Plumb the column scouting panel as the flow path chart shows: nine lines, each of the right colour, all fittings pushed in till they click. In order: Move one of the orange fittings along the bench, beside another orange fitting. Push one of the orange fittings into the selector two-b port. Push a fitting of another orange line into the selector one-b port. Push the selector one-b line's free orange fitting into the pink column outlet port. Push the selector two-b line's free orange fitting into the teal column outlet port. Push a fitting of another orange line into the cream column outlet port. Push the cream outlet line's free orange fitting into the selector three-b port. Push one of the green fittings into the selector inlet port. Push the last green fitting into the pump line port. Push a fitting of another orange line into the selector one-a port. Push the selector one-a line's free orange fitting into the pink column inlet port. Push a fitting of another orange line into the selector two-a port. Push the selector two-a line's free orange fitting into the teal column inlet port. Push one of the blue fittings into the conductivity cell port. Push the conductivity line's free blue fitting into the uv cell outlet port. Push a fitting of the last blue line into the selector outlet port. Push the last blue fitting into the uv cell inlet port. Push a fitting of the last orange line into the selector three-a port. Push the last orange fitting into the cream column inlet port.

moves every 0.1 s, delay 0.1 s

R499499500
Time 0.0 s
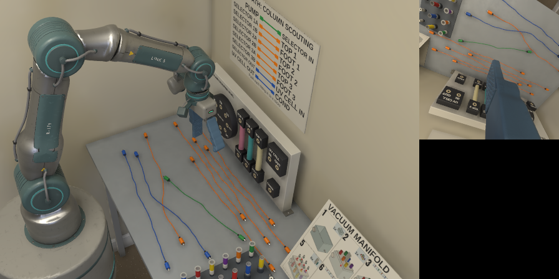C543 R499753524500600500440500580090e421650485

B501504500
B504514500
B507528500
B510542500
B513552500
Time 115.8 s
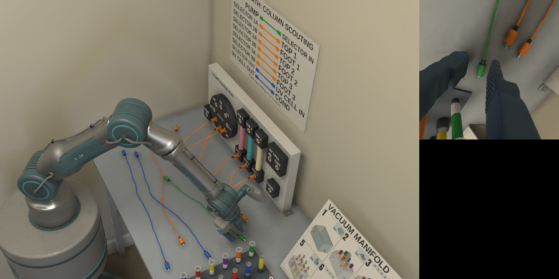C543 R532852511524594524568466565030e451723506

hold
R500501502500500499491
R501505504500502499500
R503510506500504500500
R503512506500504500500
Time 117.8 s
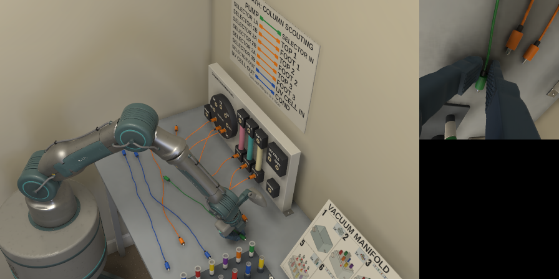C543 R535860513527594523571465562011e456728507

hold
R498495503500500500494
R497489507499500500500
R493483518498497500500
R489480529497493500500
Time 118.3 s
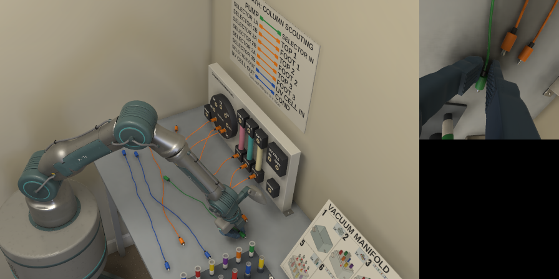C543 R534857517526594522570466563011e454725510

R485481539495489500500
R483483546494485500500
R482485549494484500500
R481486549494484500500
R480485549494483501500
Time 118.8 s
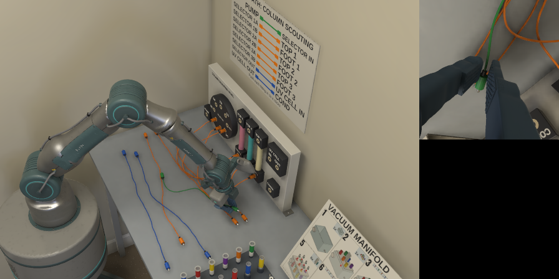C543 R525849541521596517551474582011e447717524

R480485549494483501500
R480485548495483501500
R479485548495483501500
R479484548495484501500
R479484548495484502500
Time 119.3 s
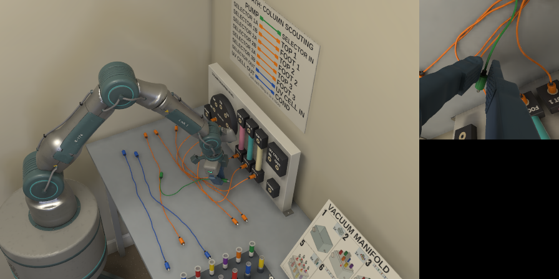C543 R515841567515598512523485596011e439713538

R479484548496483502500
R479485548496483502500
R480485549496483502500
R480485549496483502500
R480485548496483502500
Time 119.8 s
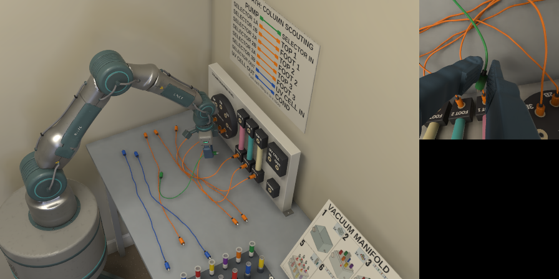C543 R505834593509599507492494600011e433712551

R481485548497483503500
R482486549497483503500
R484488550497484503500
R487489550497484503500
R492490547498485503500
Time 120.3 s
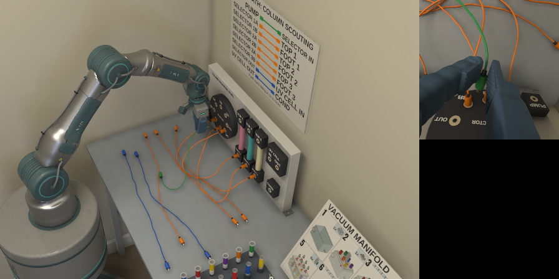C543 R497827617503600502465499594011e430716562

R499493540499490502500
R506496531500495501500
R509498520
R509498510
R505498503
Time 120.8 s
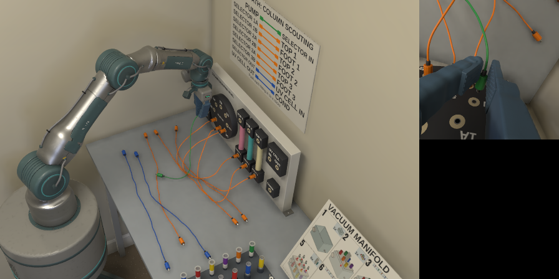C543 R499825635500600500453500588011e434728573

R502498500
R500499499
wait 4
R500499499
hold
hold
hold
R502498499
R504497500
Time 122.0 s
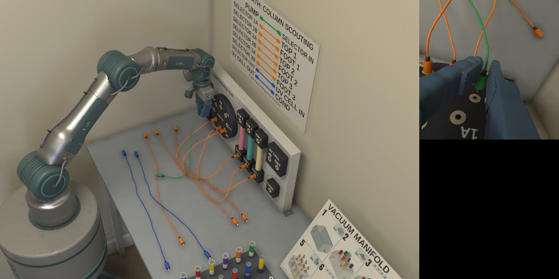C543 R500825635500600500453500588011e434728574

R504498500
hold
R500498499
hold
hold
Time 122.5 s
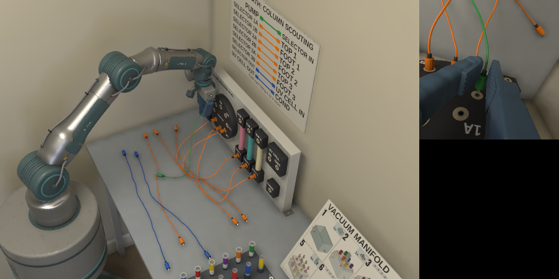C543 R501825635500600500453500588011e435729574

hold
R502499501
R504499502
R504500502499500501500
R503499501
R502499501
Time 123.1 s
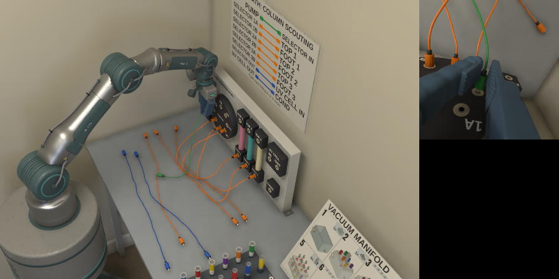C543 R503825636499600499453500588011e437732575

R503499501
R504499502
R505499502501500499500
R506499503
R507499503
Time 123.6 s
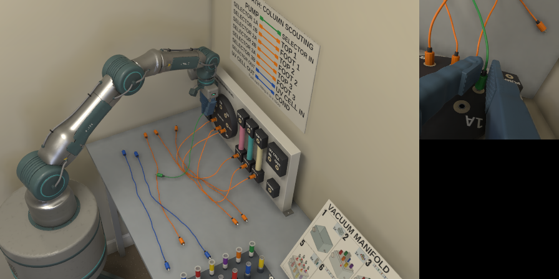C543 R504825637499600499454500589011e438734576

R508499504
R507499503
hold
hold
R504499501
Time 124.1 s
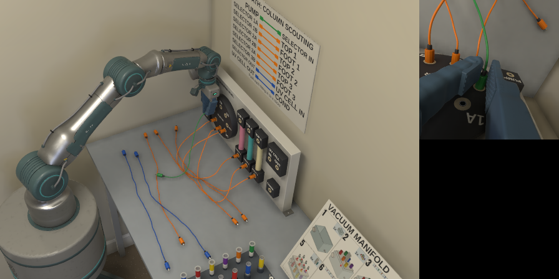C543 R505825637499600499454500589011e439736576

R501499500
hold
hold
R499498499500500500500
hold
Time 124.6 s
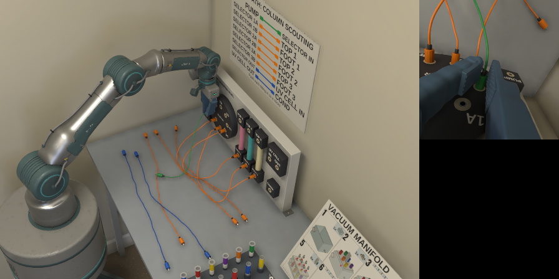C543 R505825637499600500454500589011e438734576

hold
hold
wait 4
R499498499500500500510
R499498499500500500508
hold
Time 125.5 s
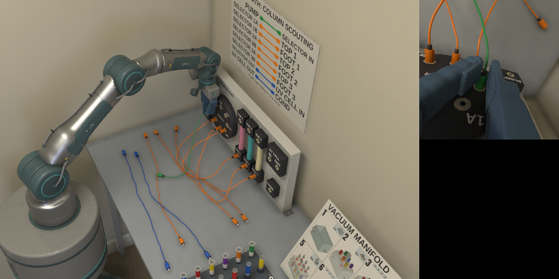C543 R505825637499600499454500589020e438734576

hold
hold
R496497498
R492494497
R488490495
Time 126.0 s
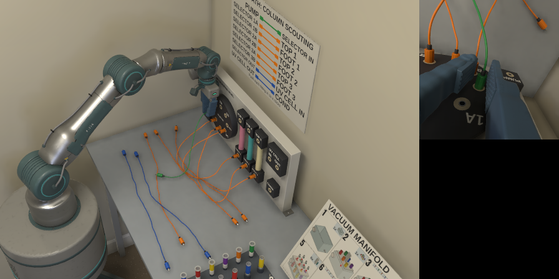C543 R504825637499600499454500589019e437734576

R485487491
R484486490500498500500
R483487490500495500511
R484491489499491501500
R484493487498486502500
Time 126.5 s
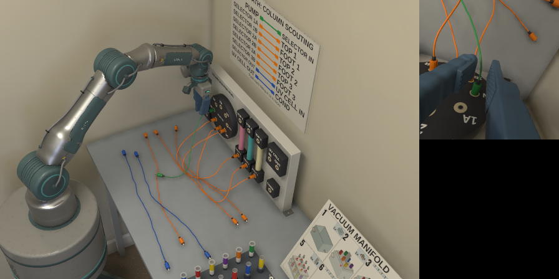C543 R497819634500600500451500587019e432724572

R485497485497482502500
R486499483497481502500
R487501482498481502500
R489502482498481502500
R490504481498481502500
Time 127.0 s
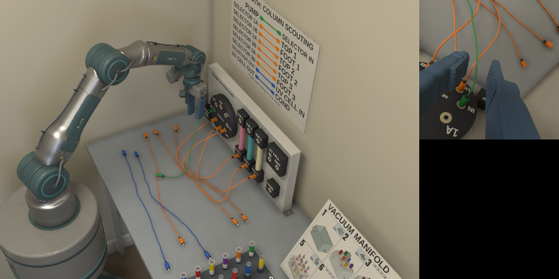C543 R489818625497600495424501565030e427717567

R490505481498482503500
R491505481498482503500
R491505481497481503500
R491505482498481503500
R491506482498482503500
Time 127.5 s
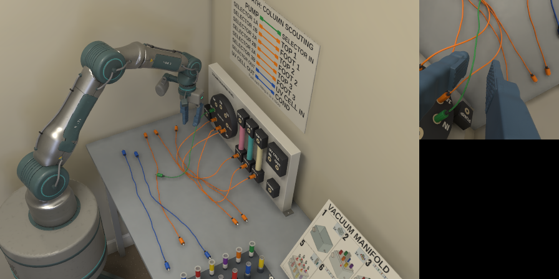C543 R484822616495599490407499537030e425714565

R491507481498482503500
R491507482498482504500
R491507483498482504500
R491508483498481504500
R490508483498481504500
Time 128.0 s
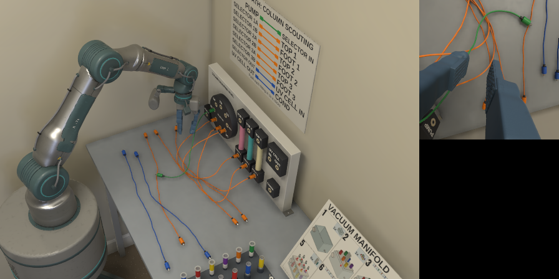C543 R480826607493599485400494504030e424712563

R491509483499482504500
R491509483499482505500
R490509483499482505500
R490509484499482505500
R491510485499482505500
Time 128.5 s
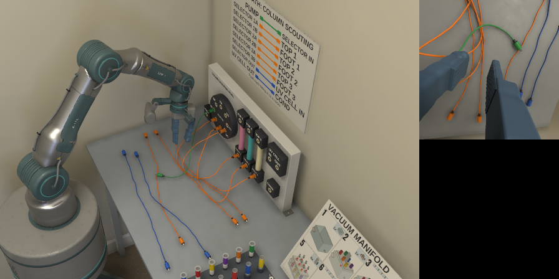C543 R474832598491598480407485466030e424711561

R491510485498482505500
R490511485498482505500
R490511485499482505500
R491511485500482505500
R491511485499482506500
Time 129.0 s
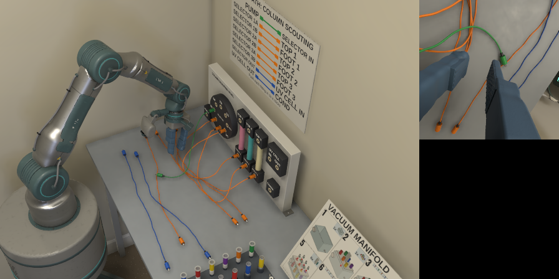C543 R470838590490596475426476438030e424711561

R490512486499482506500
R491513487499482506500
R491513487499483506500
R492513488500484506500
R492514489500485506500
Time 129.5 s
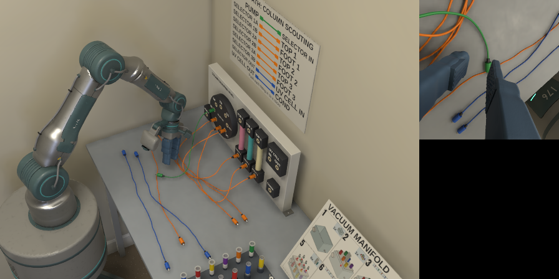C543 R466845584488595470450468419030e426713562

R494514491500489504500
R495513493500495502500
R497508496
R499502498
hold
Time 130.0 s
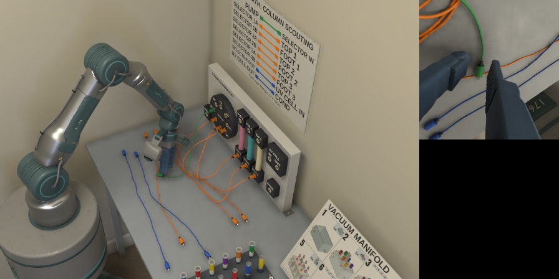C543 R463852580487594468466466412030e428715564

hold
R499500499500499500488
R499504498
R499509497500498500500
R499512497500498500500
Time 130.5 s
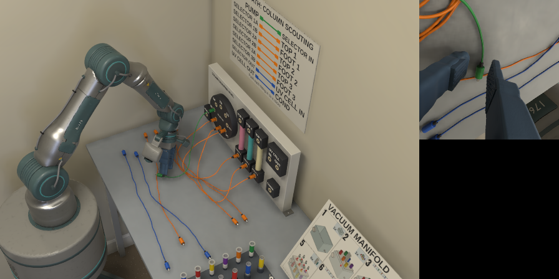C543 R463854579487594468468466412018e429717564

R499512497500498500500
R499511497
R499509497500500499496
R499507498
R499504499
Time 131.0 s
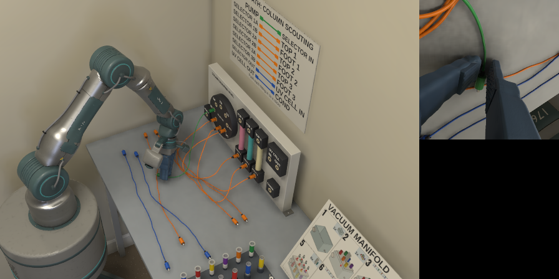C543 R463860578488594468469466411014e431719566

R499502499
hold
R499502499500500501495
hold
hold
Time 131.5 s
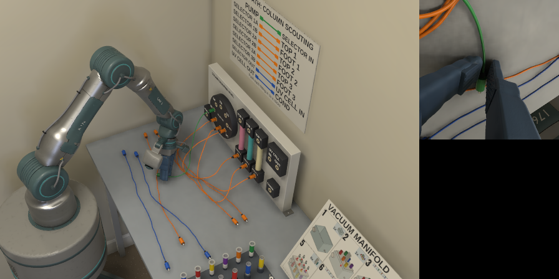C543 R463860578488594468469466411012e432720566

R499502499500500500500
hold
hold
R499496500500500500490
R500490503
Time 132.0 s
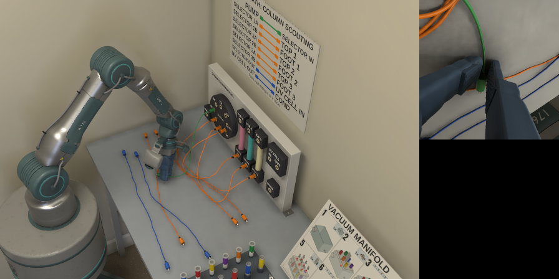C543 R463860578488594467469465412012e432720566

R502486507500503499500
R504485511501508497500
R505487514500512495500
R505489515500516494500
R505490517500518493500
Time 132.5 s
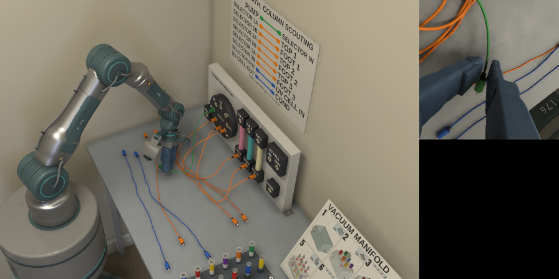C543 R465853584489594469452468418010e429717566

R506491517501518493500
R505492517501517493500
R505493518501517493500
R504494514501514495500
hold
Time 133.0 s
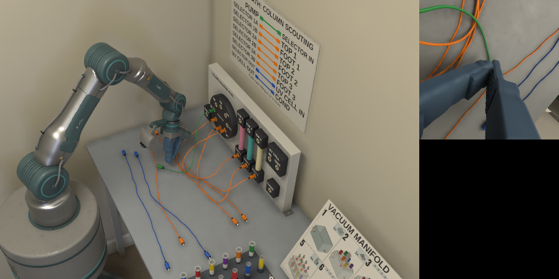C543 R468850593492596473427475436000e427717567

R500499500
hold
R498498498500500500530
R495496496500499501500
R492495495500496504500
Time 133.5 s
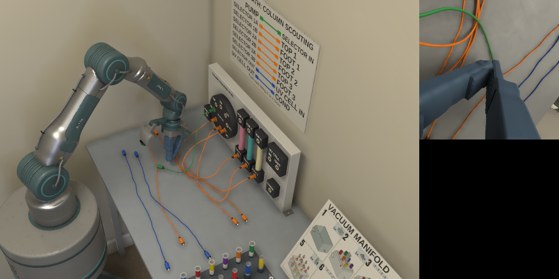C543 R467849593491596473426476438004e427717567

R491496496501491508500
R491498495501488510500
R492502492501488510500
R493505491502491509500
R494507493501495505500
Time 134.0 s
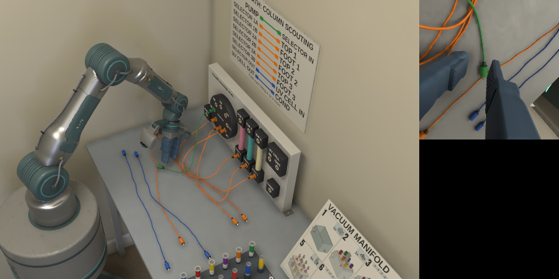C543 R463850590481594473443467425030e429718566

R496507496
hold
hold
hold
R499504498500496500488
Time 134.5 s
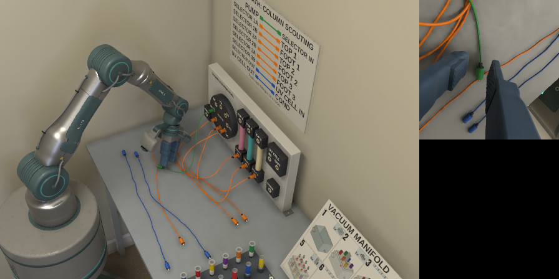C543 R462852590480594472444466424030e430719567

R498510498500492500500
R497512498500491500500
R498511498500492500500
R498511497
R498510497500499500495
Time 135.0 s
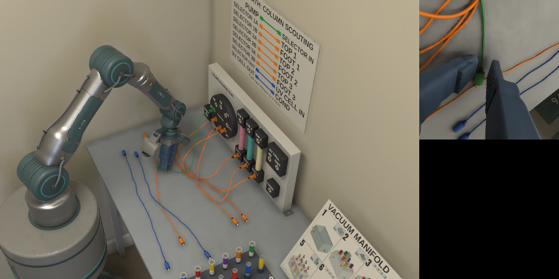C543 R462858589483594470455466418018e430721569

R499507498
R500504499
hold
R500501499501500500495
hold
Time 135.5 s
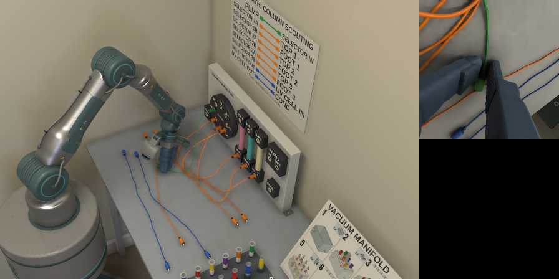C543 R462860588483594470455466418012e431723570

hold
hold
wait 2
R500495500500500500490
R501489502
R502485506500503498500
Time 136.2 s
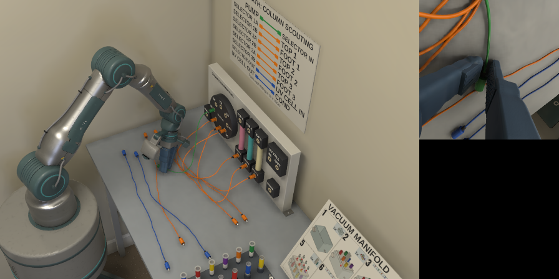C543 R462859589483594470455466418011e431723570

R503485509500507497500
R505487512500512495500
R506489514500516494500
R506490515500518494500
R506491515500518494500
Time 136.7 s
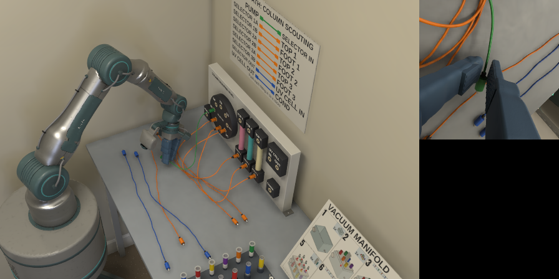C543 R464853595485595473437470429011e429720569

R506492515500517494500
R506492516501517494500
R505492516501518494500
R505492516501518494500
R505493516501518494500
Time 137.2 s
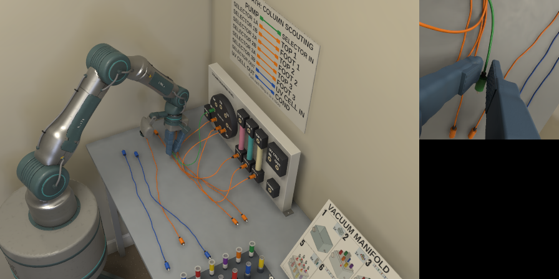C543 R468849605488597478412479457011e428720571

R506493516501518495500
R506493516501518495500
R505493516501518495500
R504493516501518495500
R505493516501518495500
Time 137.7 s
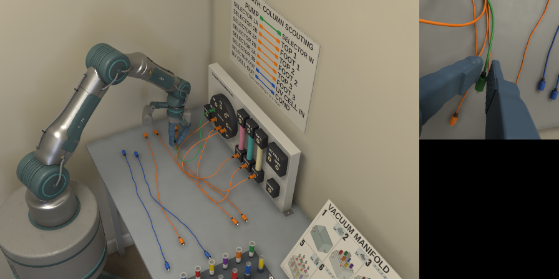C543 R471846613490598483402488486011e427721572

R505493516502518495500
R506493517502518496500
R506493516502518496500
R506494516502518496500
R505494516502518496500
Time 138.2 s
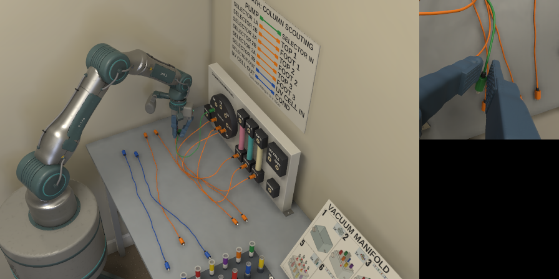C543 R475842623493599488403496523011e427722574

R505494517502518496500
R506495517502518497500
R506496517502518497500
R507497516502518497500
R507497516502518497500
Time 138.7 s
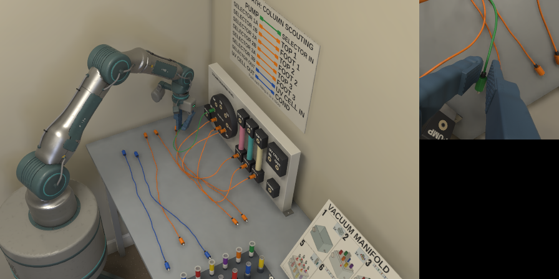C543 R478841632496600493416501554011e427725577

R507499516503519497500
R508500516503519497500
R509500515503518498500
R510502514503518498500
R511503514503517498500
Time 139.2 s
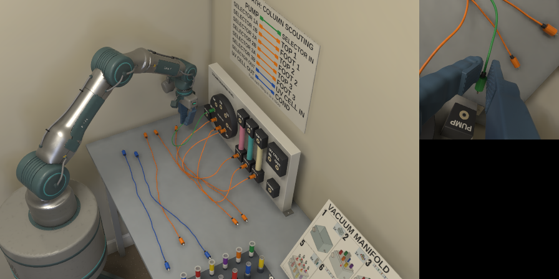C543 R483841641498600498440501580011e429730580

R511503513502515498500
R512503512502510499500
R514503511501505499500
R513502509
R510501506
